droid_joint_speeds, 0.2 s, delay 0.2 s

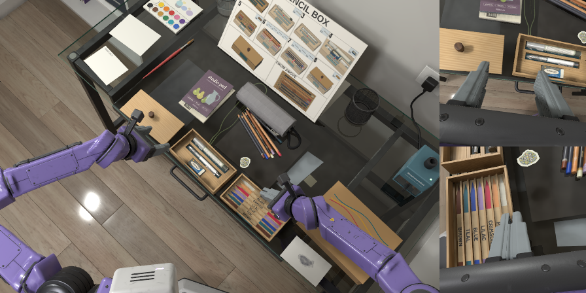R joints 114 51 44 116 102 22 -26, 499 -104 780, 28 60 -74, 91 -42 0, 3. L joints 120 77 58 126 62 54 13, 524 237 879, 57 -30 -76, -46 -89 1, 63. Torso joints 626. Base. Camera 98 -81 2058, 36 11 -93, 31 -95 1

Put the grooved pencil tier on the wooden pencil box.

[0.20, -0.15, 0.14, 0.01, 0.05, 0.19, 0.17, 1.00, 0.00, 0.00, 0.00, 0.00, 0.00, 0.00, 0.00, 0.33, 0.000, 0.000, 0.000, 0.00]
